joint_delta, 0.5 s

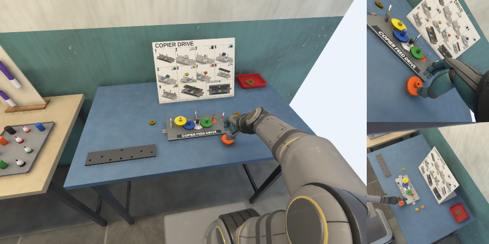R joints -2 -16 -26 135 21 23 -42, 400 -105 69, 5 -2 -100, 100 0 5, 34, tips 13 16 104, 20 62 105, 6 62 105. Torso joints 441. Base. Head -9 47. Camera 18 146 573, 68 -11 -73, -16 -99 0

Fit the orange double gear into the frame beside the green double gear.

R457530453524559453438486t500507500i500492500m500492500 B500500500
